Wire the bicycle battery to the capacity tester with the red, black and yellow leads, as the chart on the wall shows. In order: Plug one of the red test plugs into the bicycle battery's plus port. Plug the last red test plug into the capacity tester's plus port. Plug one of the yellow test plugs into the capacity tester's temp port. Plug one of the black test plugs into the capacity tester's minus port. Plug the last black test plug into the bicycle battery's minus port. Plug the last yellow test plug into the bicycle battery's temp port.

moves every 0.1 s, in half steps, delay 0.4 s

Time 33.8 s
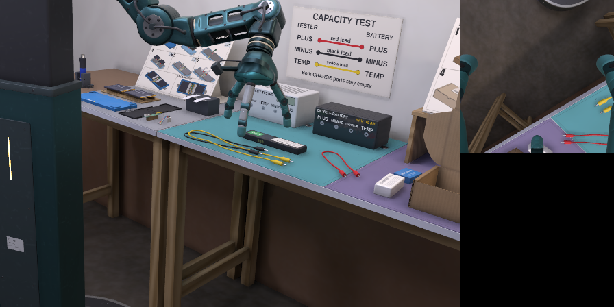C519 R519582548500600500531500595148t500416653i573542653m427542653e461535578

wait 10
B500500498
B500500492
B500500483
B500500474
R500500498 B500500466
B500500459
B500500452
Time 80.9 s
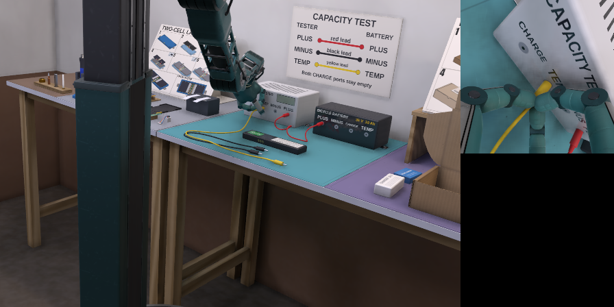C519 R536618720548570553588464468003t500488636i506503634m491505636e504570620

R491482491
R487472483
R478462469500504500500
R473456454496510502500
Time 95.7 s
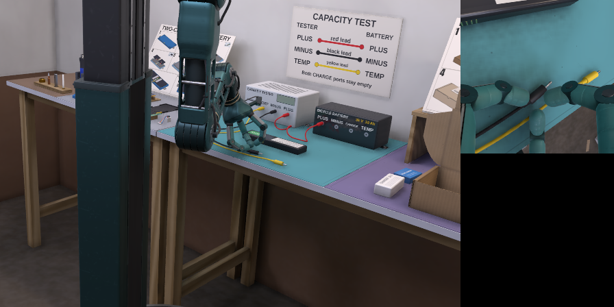C519 R527626627548585478502473404020t500481636i515509636m485509636e486596563

R500506500t500502499i497498499m502499499
Rt500500501i501501501m499501501
Rt500501499i499499499m501499500
R502504500t500502499i497498498m503498499
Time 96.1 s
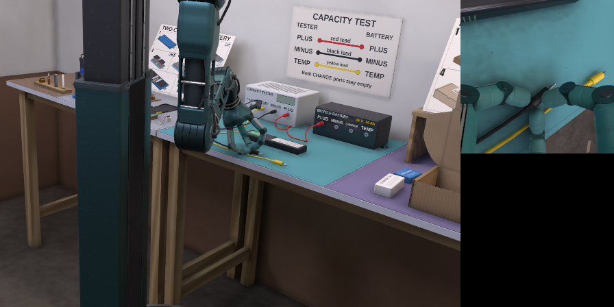C519 R527628627548585478502473404015t500483635i513507635m487508635e486596562

Ri497498498
R502504502
R502504502t500502500i499499500
hold
hold
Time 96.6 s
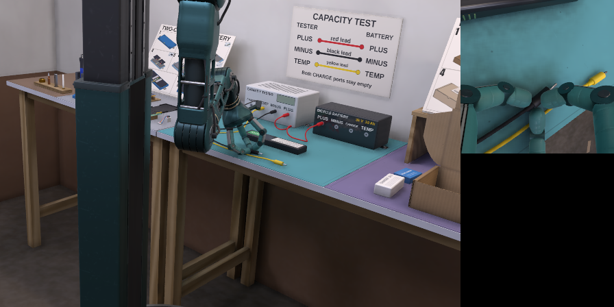C519 R527628627548585478503473404012t500484635i511506635m487507634e486596562

R502502502i499499500m503498500
R502498502t500501500
R502492502
R504488502t500502500i499499500
R502482500t500501500i500500501
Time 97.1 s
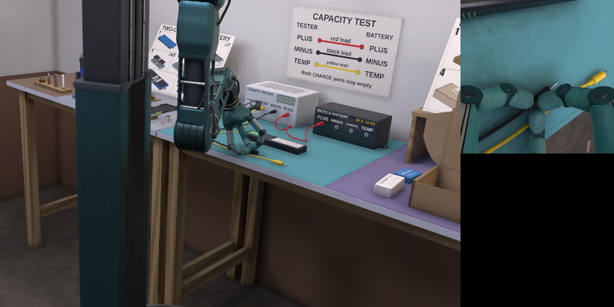C519 R526628627548585478503473404009t500486635i509505634m489507634e486596562

R500478500m501500500
R498474500t500501500
R500474500
R500484500
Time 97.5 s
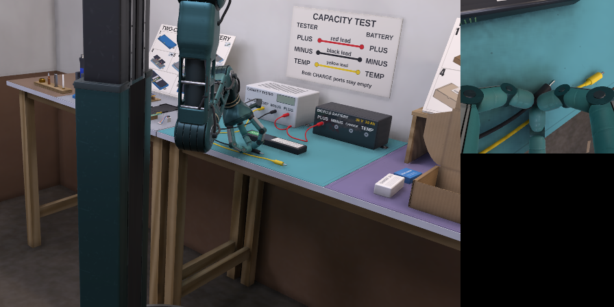C519 R527626627548585478503473404006t500487635i508505634m490506635e486596562

R500494500i499500500m502499499
Rt500501499
hold
Rt500502499
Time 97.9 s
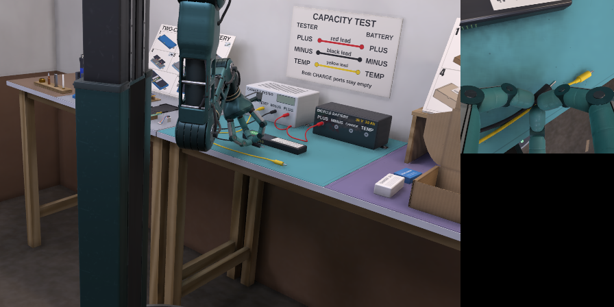C519 R527621627548585478503474404006t500487636i508505634m490506635e486596564

R500492500500498500500i499499500m502499499
R500472500498494500500t500503498i498499499m504498498
R504448502498488500500t500504497i497498498m505497497
R510430505496480498500i497498498
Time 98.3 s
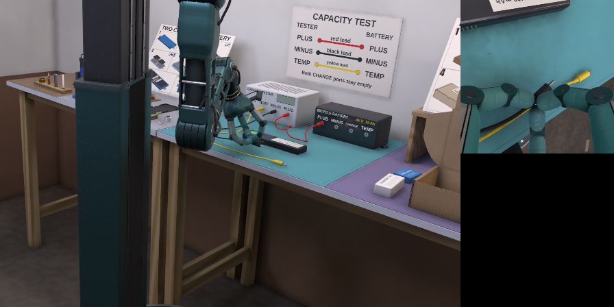C519 R527621627548585478503474404006t500487636i508505634m490506635e486596565

R529428514496470498500m505497496
R560442528494460498500t500505497m506497496
R587462541494450496500t500506497i497498499m507496496
R599482548496444494500i496498498m507496495
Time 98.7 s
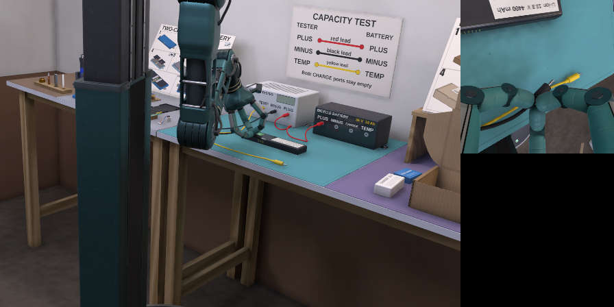C519 R527613627550585480509473404005t500487636i506504634m490506636e487596567

R603496550498440494500m507496495
R603504550501438492500i497498499m507496496
R601510550505438492500t500506497i497498498m508496495
R601514550507438492500t500506496i496497497m509495494
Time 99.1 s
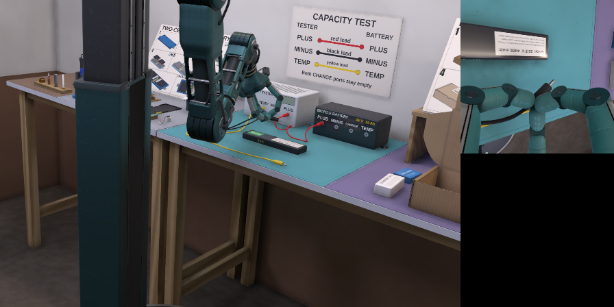C519 R544602636556583497542468415002t500488636i505503633m491505636e496593580

R599520552509442491500t500507495i495497496
R594530556511446491500
R580540555511454491500
R559548550510466493500
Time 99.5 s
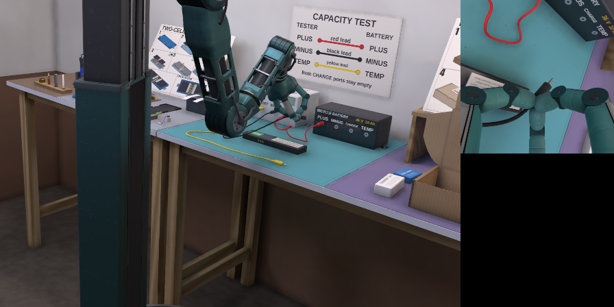C519 R566604647556579525574466441002t500489636i505503634m491505636e508590584

R543548541508476496500
R530540532504486498500
R517528523502494498500
R505514512
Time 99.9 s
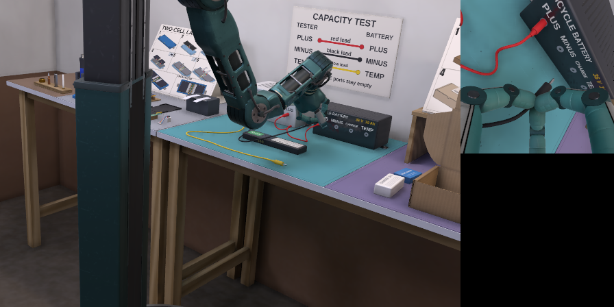C519 R583612659548574548588466466002t500489636i505503634m491505637e521584588

Rt500506496i496498497m508495494
Rt500505497i497498498m507496495
R500500500
hold
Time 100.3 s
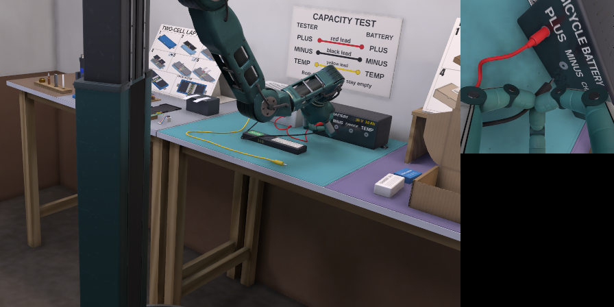C519 R587618665545572553589465471002t500489636i505503634m491505637e525581590

hold
hold
R509496513500498500500
R518494525502498498500
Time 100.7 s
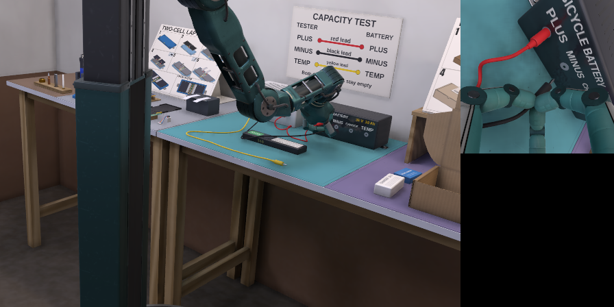C519 R587618665545572553589465471002t500489637i505503634m491505637e524581590

R518496525
R513500517
R509500509
R508502503
R506504502
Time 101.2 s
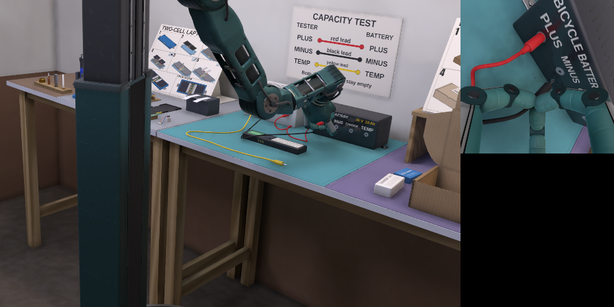C519 R590617668545571554589465471002t500489637i505503634m491505637e527578593

R506504502
R504500504
R504498504
R504498506
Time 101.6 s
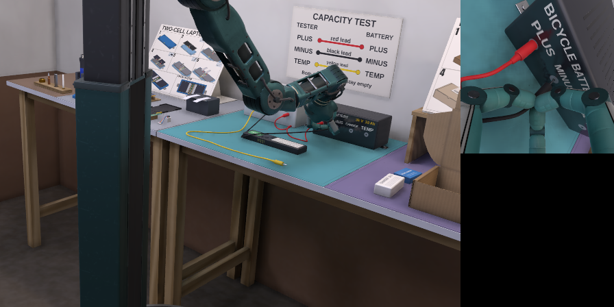C519 R591618670545571554589465471002t500489637i505503634m491505637e529577594

R506498508t500506496i496498497m508495494
R506498508t500507496i495497497m509495494
Rt500507495m510494493
hold
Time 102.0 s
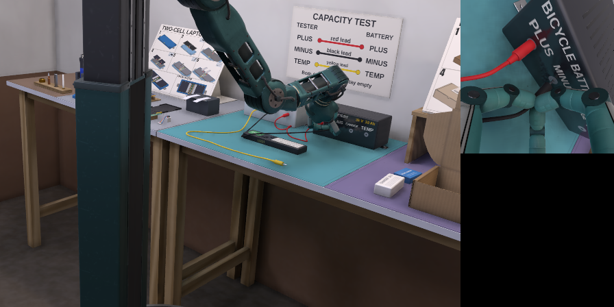C519 R592618671545571554589465471002t500489637i505503634m491505637e529576595

Ri494497496
hold
R506500508
R511500513
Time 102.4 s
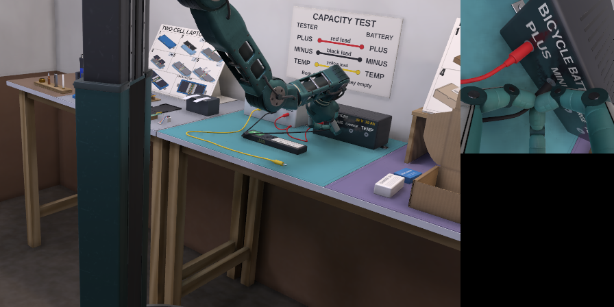C519 R593618671545571554589465471002t500489637i505503634m491505637e530576595

R515498517
R517496519
R515496519
R513494515
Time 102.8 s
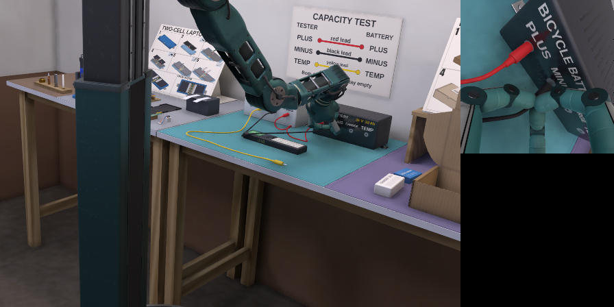C519 R593618672545571554589465471002t500489637i504503634m491505637e531575596

R513490515
R513488513
R506494508502500498500
R500498500
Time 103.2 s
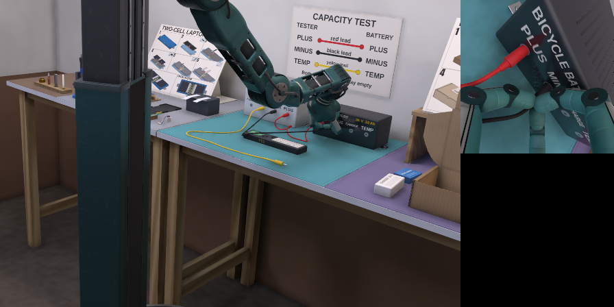C519 R594618673545572553589465471002t500489636i504503633m490506637e532573597

R498502496
R496502494
Rt500506497i497498499m507496495
Rt500506496i496498497m508495494
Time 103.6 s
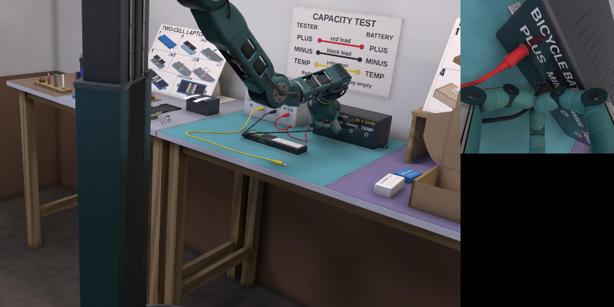C519 R594617673545572553589465472002t500489636i504502634m490506637e532573597

Rt500507495m509495493
Ri494497496m510494493
Rm510494492
R500502498t500503496i499499497m506497494
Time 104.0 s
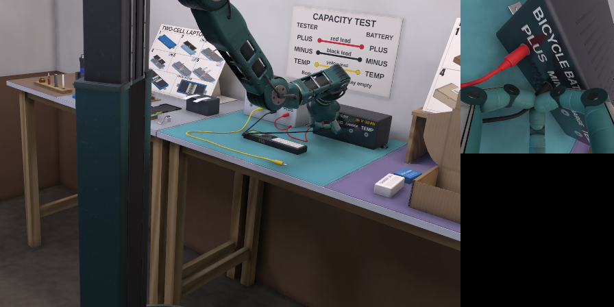C519 R593617672545571554589465471002t500489637i504503635m491505637e531575596

R500502500t500495499i507504500m497501497
Rt500490501i513508502m492505499
R498498498t500489502i513507503m490506500
R496496496t500494500m493504501
R496492494m497502501
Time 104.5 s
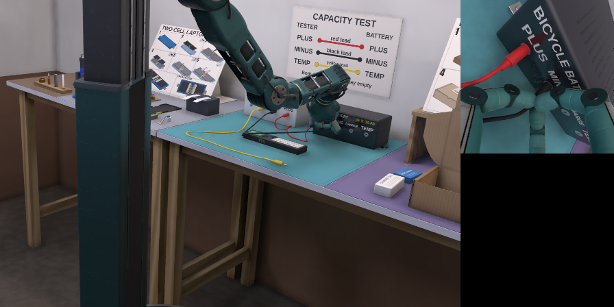C519 R594618672545571554589465471002t500489637i505503634m491505637e531574596

R491482489i503502501
R487474483
R476464471498504500500i501500500
R463456458496510502500
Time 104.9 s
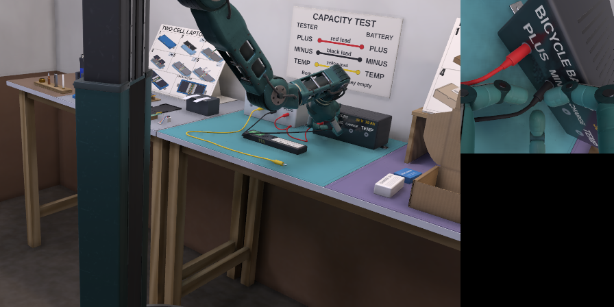C519 R593617672545571554589465471025t500479637i517510636m482510636e530575596

R442462442492522504500
R427472428488538507500
R419482421487554509500
R415490419485564509500
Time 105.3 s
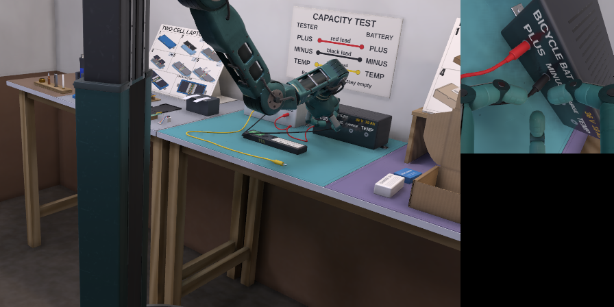C519 R589611667546572552589465470027t500479636i519511637m482511637e526580592

R413496417487572509500
R413498417491578509500
R415500417495580508500
R417502417498578506500
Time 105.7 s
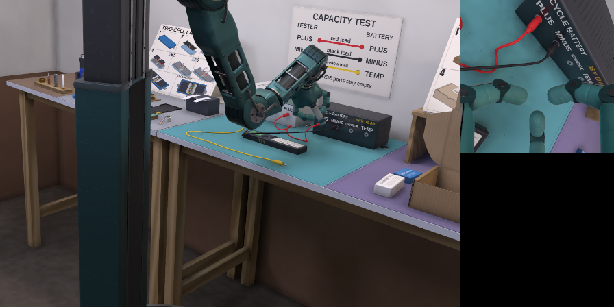C519 R574605651555578530577466447027t500479636i519511636m482511637e511588585

R416506415504576506500
R418512415506570504500
R433526424506560502500
R450542439506548500500
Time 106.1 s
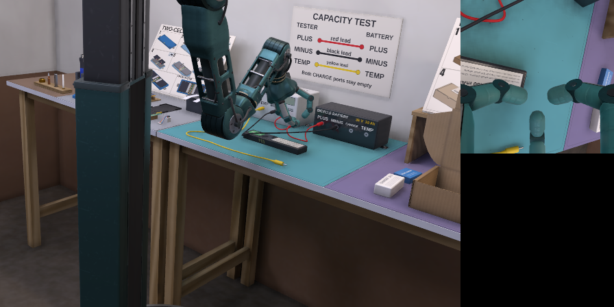C519 R556605632557582494540466415027t500479636i519511636m481511637e498593579

R476550461506534500500
R497550482504520500500
R504532494502510500500
hold
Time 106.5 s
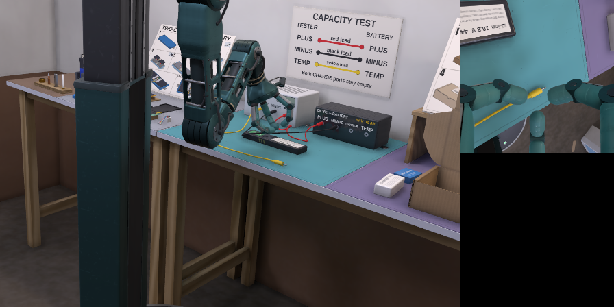C519 R540609615547584473497471404027t500479636i519511636m481511637e487596565

hold
R500500500
R502502500t500503500i498499500m503499500
R510514495t500502499i498499499m502499499
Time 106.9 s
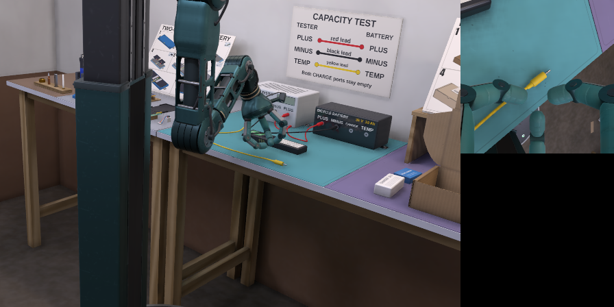C519 R538617611543585469483473405027t500479636i519511636m481511637e485596560

R517526489500502500500t500503498i496497497m505497497
R521532485t500499500i499500500m501500500
R521532487t500501500i498499499m502499499
R513526491t500500501i500500501m499500501
R506520494t500501500i499499500m501499500
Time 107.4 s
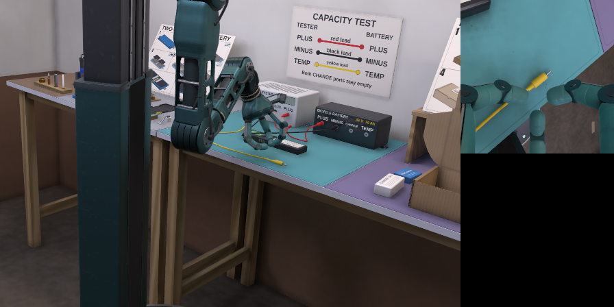C519 R539618610543585469484474405023t500480636i518510636m483510636e485596560

R502514498t500501500i500500501m499500501
R502510500i499499500m502499500
R502508500t500501501i500500501m500500501
R500506500t500501500i498499499m502499499
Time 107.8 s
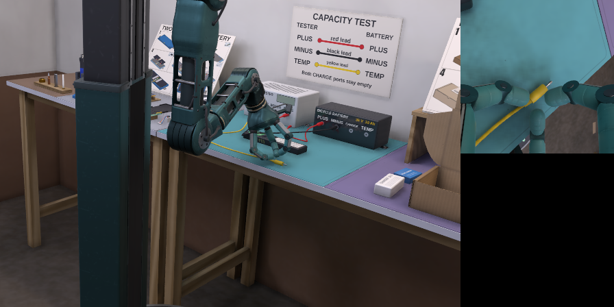C519 R543625608542585469483473405020t500481636i516509635m485509635e483596557

R500506500t500501501i499499501m501499501
R500506500t500501500i499500500m501500500
R500506500t500503498i497498498m503498498
Rt500504498i496498498m504498498
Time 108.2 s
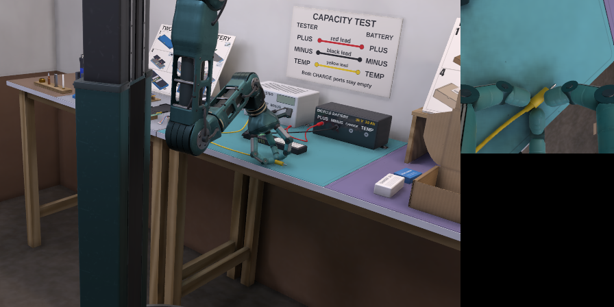C519 R544628607543585469483473405018t500482636i515509636m486508636e482596556

hold
Rm503498499
R502502502m503498499
R502498502t500501500i499499500
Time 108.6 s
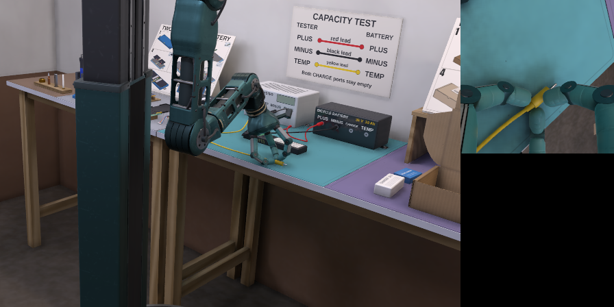C519 R543628607542585469483473405014t500484635i513507635m487507635e482596556

R502492500
R502486500m502499500
R500482500t500501500i500500501m500500501
R500478500
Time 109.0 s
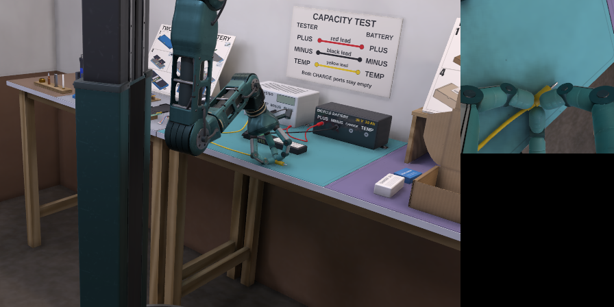C519 R543628607542585469483473405009t500487635i511506634m490506634e482596556

R500474500m501499500
R500474500500502500500t500501500
R500484500
Rt500502500i499500500m502499499
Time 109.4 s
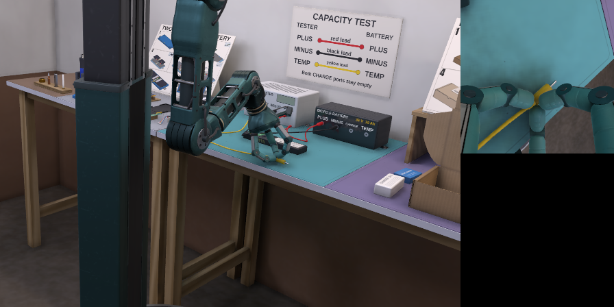C519 R543625607543585469483474405008t500487635i510506635m490506635e483596557

hold
hold
R504478502498494500500t500502499i499499499m503498498
R508456505496486500500i498499499
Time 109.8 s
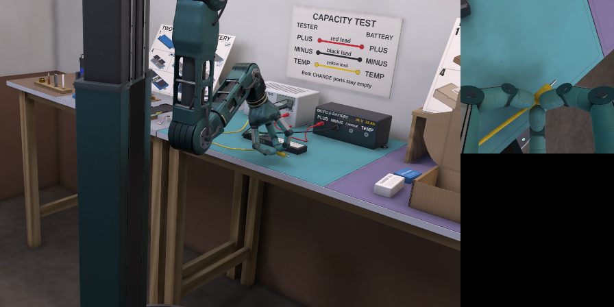C519 R544621607542585469482474405008t500487636i510506635m490506636e484596559

R517438511494476502500t500503498m504497497
R531428516492466503500
R558434528492452501500
R583452541492442499500t500504497i498499499m505497496
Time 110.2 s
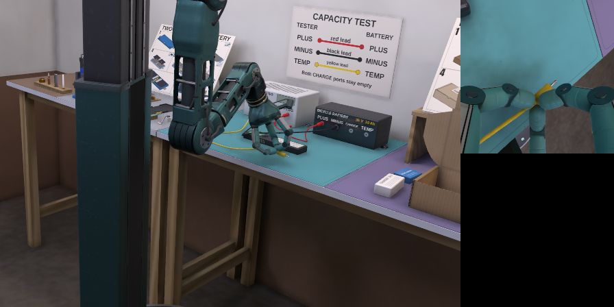C519 R544618608543585469485473405006t500488636i509505635m490506636e485596561

R597472546492436499500t500505497i497498499m506496496
R601488550496434496500i496498498m507496496
R601500550500434494500t500506496i496497497m508495495
R601506550504434494500t500507496i495497497m509495494
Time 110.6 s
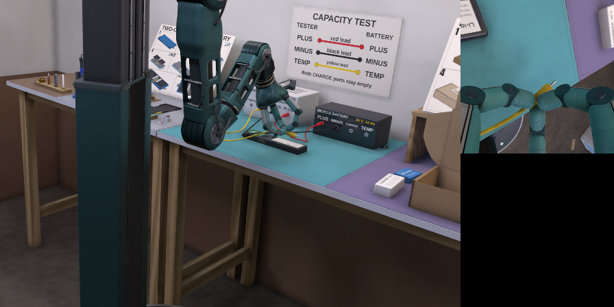C519 R551605612550584477508469405006t500488636i508505634m490506636e493595570

R601512552508434494500
R599518552510434493500m509495494
R596528554512440493500t500507496
R590536556514446493500
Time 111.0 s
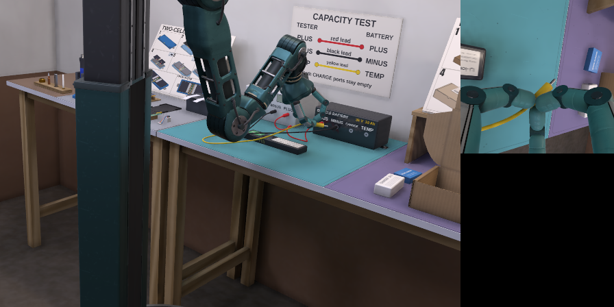C519 R575602624558581503554464424002t500489636i506503633m491505636e512590579

R576546555514456493500
R557550548512468493500i495497497m510494493
R538546538508478496500
R526536526504484496500
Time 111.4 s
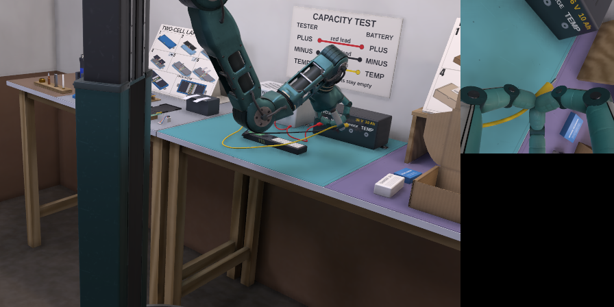C519 R596607636553578535581466453002t500489636i505503633m491505637e528582582

R513522515
hold
R498502500500500500500i496498498m509495494
Rt500505497i497499499m508496495
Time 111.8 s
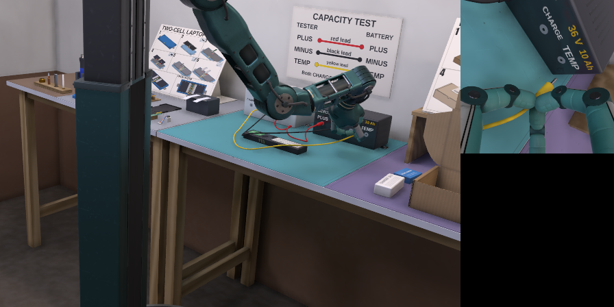C519 R606615646546573550589466468002t500490637i505503634m491505637e536576584

R498500500
Rt500506496
R504498506498500502500i497498498
R513498519494502504500
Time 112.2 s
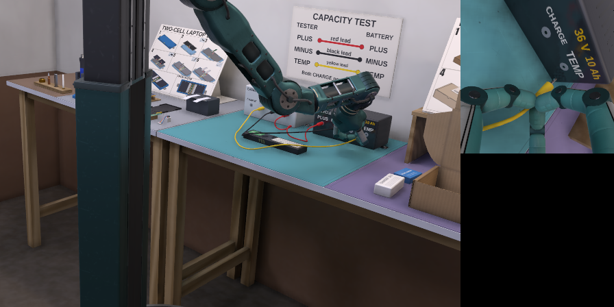C519 R608618648545572553589465471001t500490637i505503634m491505637e538574585

R520496527494502504500
R515498521496500504500m508495494
R511500511498500502500
R506502506
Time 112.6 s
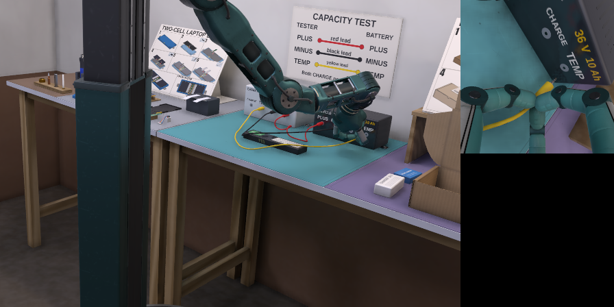C519 R609618649544574551590466471001t500490637i505503634m491505638e540572587

R506502504
R506504502
R506504502
R504500504
